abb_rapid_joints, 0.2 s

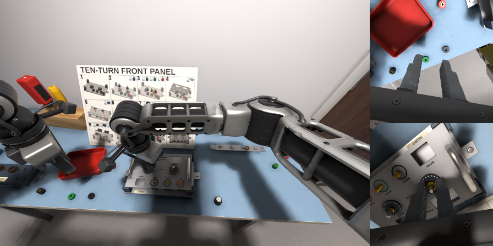R joints 72 -6 -89 87 -107 92 118, 334 119 58, 0 0 -100, 42 91 0, 15. L joints 103 84 -106 134 -92 87 9, 300 311 132, 0 0 -100, -65 -76 0, 28. Torso joints 448. Base. Head 0 46. Camera 121 0 473, 70 0 -72, 0 -100 0
T_ROB_R: MoveAbsJ [72.5,-6.4,-89.2,86.8,-107.3,91.7,117.6], vmax, fine, tool0;
T_ROB_R: g_MoveTo 14.9;
T_ROB_L: MoveAbsJ [103.1,84.4,-106.4,134.1,-91.6,86.7,8.8], vmax, fine, tool0;
T_ROB_L: g_MoveTo 28.3;
Set_torso [448.4];
Set_base [0.0,0.0,0.0];
Set_head [0.1,45.7];

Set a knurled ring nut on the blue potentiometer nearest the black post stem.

T_ROB_R: MoveAbsJ [70.4,-6.8,-87.2,86.4,-109.4,94.1,144.8], vmax, fine, tool0;
T_ROB_R: g_MoveTo 9.4;
Set_base [-0.1,0.0,0.0];
